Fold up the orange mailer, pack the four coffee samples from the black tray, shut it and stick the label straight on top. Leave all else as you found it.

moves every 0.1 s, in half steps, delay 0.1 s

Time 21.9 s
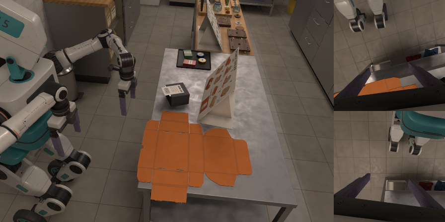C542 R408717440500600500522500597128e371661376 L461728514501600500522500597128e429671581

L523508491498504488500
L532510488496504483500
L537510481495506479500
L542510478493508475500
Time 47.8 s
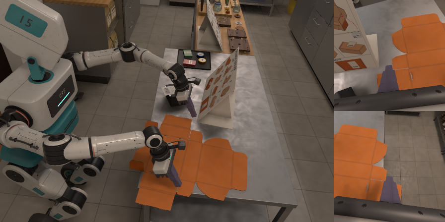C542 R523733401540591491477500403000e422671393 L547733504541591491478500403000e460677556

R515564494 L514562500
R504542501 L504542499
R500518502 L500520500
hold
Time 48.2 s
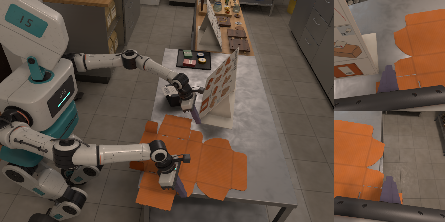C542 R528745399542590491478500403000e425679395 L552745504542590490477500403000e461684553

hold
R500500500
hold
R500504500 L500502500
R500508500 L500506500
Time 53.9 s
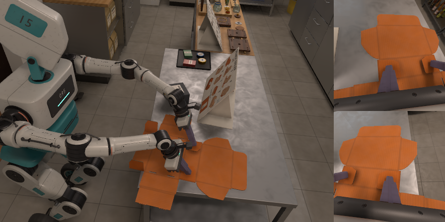C542 R535751432547588508478521405000e431685407 L544751472539588472478479405000e461690540

R495452477494500501500 L507452523506500499500e499462504
R492420458488500502500 L510420542513500496500e499446508
R486404440479500505500 L512404558521500495500
R487424448481500505500 L511424552519500497500
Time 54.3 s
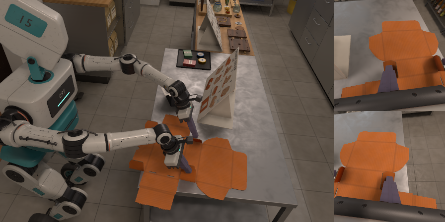C542 R534739425546589502478513403000e430679406 L546739479540589478478486404000e461683541

R493464475 L505464525
L501494506
hold
hold
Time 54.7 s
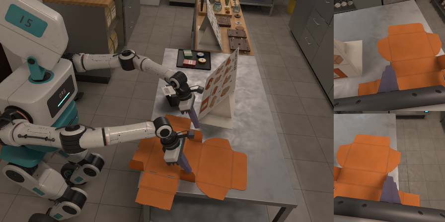C542 R533732420544590496478507403000e429674407 L547732484541590483477492403000e460677541

hold
hold
R484500510508506499540 L486502502500498498540
R468500524518514499500 L467502507501498494540
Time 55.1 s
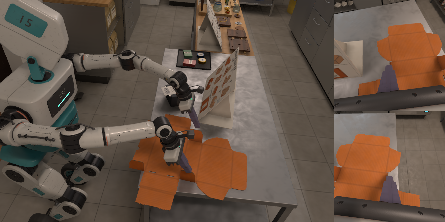C542 R532732420544590497477508403000e429674407 L547732484542589484478492403000e460677541

R451498535529524498500 L448502511501500492540
R437498546536530499500e461474432 L431504515501500492540
R426498552542532500500e451474429 L419504515499500490540
R419498559548536501500 L409506517500500488521
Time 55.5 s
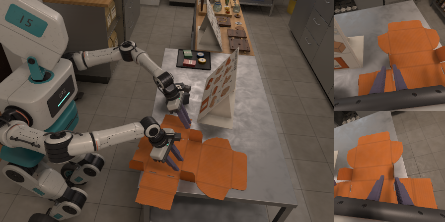C542 R520731428546588509459530414040e422669394 L534732487548586484478495403034e459674557

R417496561551538499500 L404508519500500488500
R417496561551538499500 L407506517500500488500
R417496561551538499500 L407506517502500488500
R419496559550540501500 L407506517502500488500
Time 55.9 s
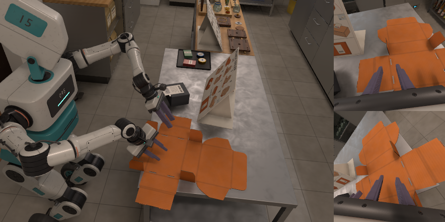C542 R502731442553580526439558446040e410666379 L513733491557580484477496403044e455671572

R417496559550540501500e459510462 L406506519502500488500e486492526
R419496561548536501500e469544459 L410504520502498488500e490490517
R428496552544532500500e481564465 L421504515501498490500e495494507
R442496542538530501500e489566474 L434504513501500492500e498496500
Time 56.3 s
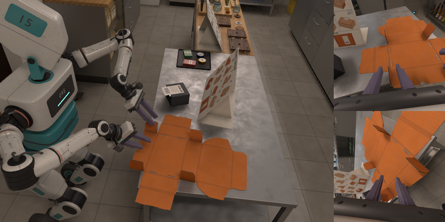C542 R484730455563568537430571489040e401670369 L493734495565574484478499403044e452669579

R457496532528522500500e498572484 L450504511501500494500e499496494
R468498524520514499500e500596488 L465504507501498494500
R482500514512510500500e501590496 L477502503e503498490
R494500503e502548500
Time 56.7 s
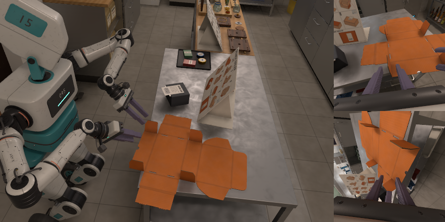C542 R475729461569560540431571514040e399687365 L483735497569571484478500402044e451668578

R500500502502500500500e500512502
hold
hold
L510512497
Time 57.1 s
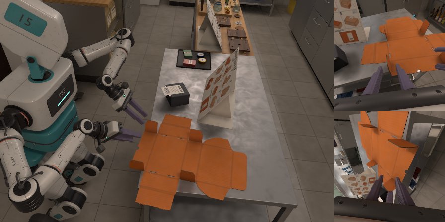C542 R475729461570560540431571516040e399693365 L482735497569571485478500402044e452668578

L523524495500502502500
L535536493501502504500
L544542492501500504500
L535536493
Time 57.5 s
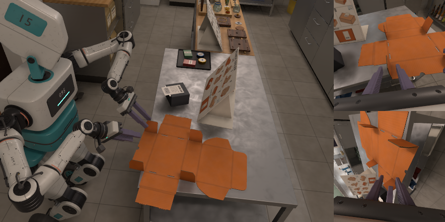C542 R475729461570560540431571516040e399693365 L488741495567572485478500403044e453671578

L525524495500502502500
L510512497
hold
hold
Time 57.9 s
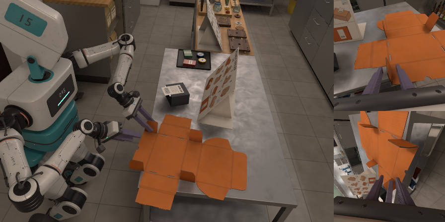C542 R475729461570560540431570516040e399693365 L493745494566573485477500403044e454674577

hold
L502500500500500500460
L502500500500500500460
L500500500500500500460
L498500500500500500462
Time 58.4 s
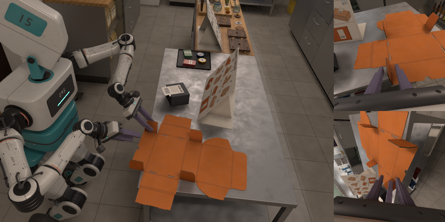C542 R475729461570560540431570516040e399693365 L493745495566573484477500403027e454675577

hold
L500500500
hold
hold
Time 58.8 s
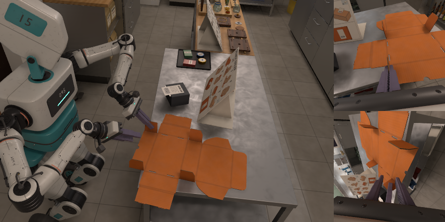C542 R475729461570560540431571516040e399693365 L493745494566573484477500403002e454675577

hold
R500502500 L502500498501500504500
R500504500e500514500 L504498499503500510500
R500506500e501524504 L506498499503500519500
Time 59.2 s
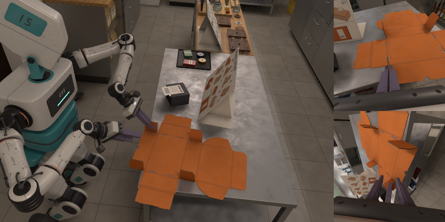C542 R475729461570560540431571516040e399693365 L493745494565575485477501403002e454674577

R502508502e502520502 L508500499505500523500
R502510500e501516504 L510500499507500525500
R502512500e500522502 L508500499507498525500
R502512502e500522502 L508502497507498525500
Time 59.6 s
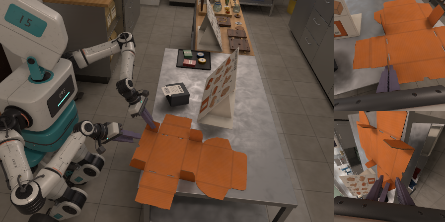C542 R475731462570560540431571516040e399698365 L495744494551585488477500403002e454672576

R502514502e501522506 L510502499506500527500
R504516503e499524504 L510502499506500527500
R504518501e499526506 L510502499506500527500
R502516500e497524504 L508504497506498527500
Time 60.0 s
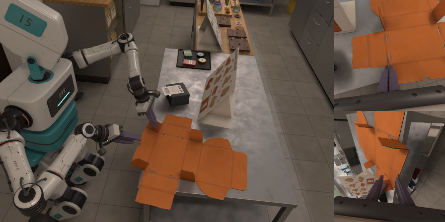C542 R475734462570560540431571516040e399703366 L497743493533594492477500403002e455671572

R502514500e497520504 L508504497507498525500
R502512500e497520504 L510506499507500525500
R502510500e497520504 L510506499506500527500
R502508500e497518504 L510506499507500525500
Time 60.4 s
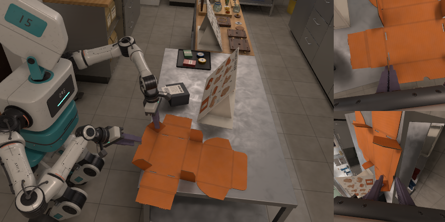C542 R475737462570560540431571516040e399708367 L499743493514599496477499403002e457672564

R502506500e497518504 L508506499507500523500
R502506502e499516504 L508506499506500517500
Re499516504 L504506499504500513500
R500502500 L502506500
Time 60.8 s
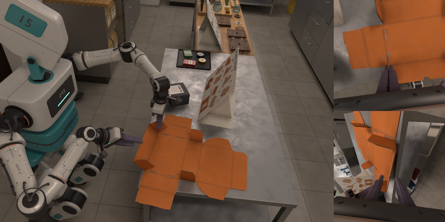C542 R476738462570560540431571516040e399712368 L501743492498600500477500403002e459674555

hold
hold
R513510506e505518511
R526520514e511540524
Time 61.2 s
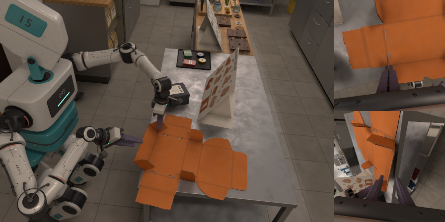C542 R476739463570559540431571516040e398713368 L501743492497600500477500403002e460675553

R537532521500502500500e517556539
R545536526e520552541
R539530524e520530533
R526522516e513514520
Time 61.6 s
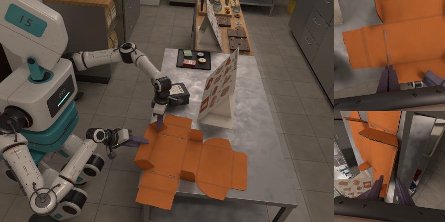C542 R485746467570560539431570516040e402723376 L501743492497600500477500403002e460675553

R513512508
hold
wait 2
R500500498500500500460
hold
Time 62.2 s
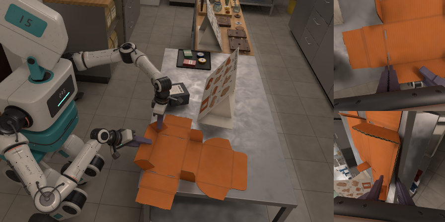C542 R487748469570559539431571516040e404725379 L501743492497600500477500403002e460675553

R500500500
hold
hold
hold
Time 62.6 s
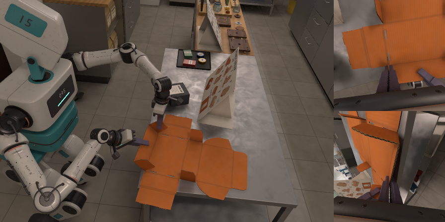C542 R487748469570559539431571516003e404725378 L501743492497600500477500403002e460675553

hold
hold
L500500500500500500500
hold
hold
hold
L500502500500500500524
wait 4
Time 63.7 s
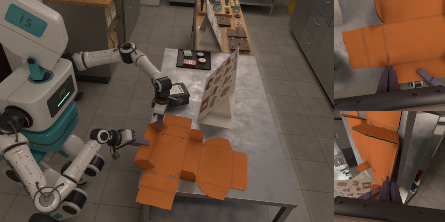C542 R487748469571559539432571516003e404725378 L501743492497600501477500403002e460675553

hold
hold
L500490502
L500476502
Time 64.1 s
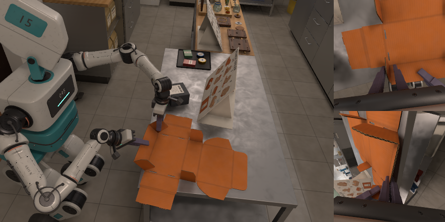C542 R487747469571559539432571516003e404725378 L501743492497600501477500403026e460675553

R500502500502500502500 L502452500
R500500500501500506500 L504428499
R502500500503500510500 L515428494496488499500
R502500500504500513500 L530442490490470497500
